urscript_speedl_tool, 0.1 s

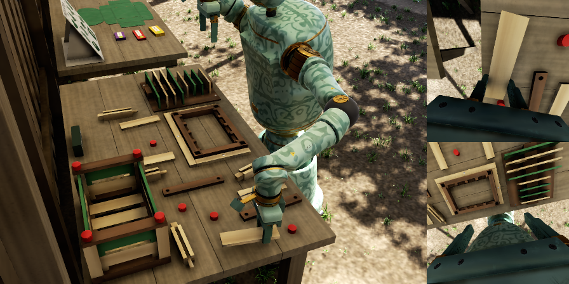R -19 542 1427, 0 100 0, -34 0 94, 110. L 133 825 732, 0 100 0, -19 0 98, 41. Base. Camera 869, 0 59 81, 100 0 0

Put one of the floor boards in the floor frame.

speedl(in_tool([0.000, 0.000, 0.000, 0.00, 0.00, 0.00]), a=5) # right
rq_move(0) # right
speedl(in_tool([0.060, 0.116, -0.031, -0.03, -0.01, 0.69]), a=5) # left
rq_move(253) # left
set_base([0.000, 0.000, 0.00])
